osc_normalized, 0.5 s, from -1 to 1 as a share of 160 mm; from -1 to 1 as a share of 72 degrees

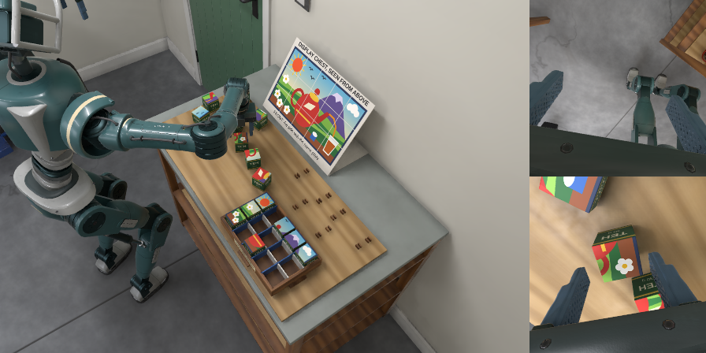R 441 -390 892, -1 0 -100, 67 -74 -1, 64. L 413 358 1104, 0 0 -100, 0 -100 0, 110. Base. Camera -322 -1051 2011, 48 35 -81, 59 -81 0

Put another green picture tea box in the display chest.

[0.008, -0.002, -0.100, 0.001, -0.002, 0.007, -0.16, 0.000, 0.000, 0.000, 0.000, 0.000, 0.000, -1.00, 0.000, 0.000, 0.000]
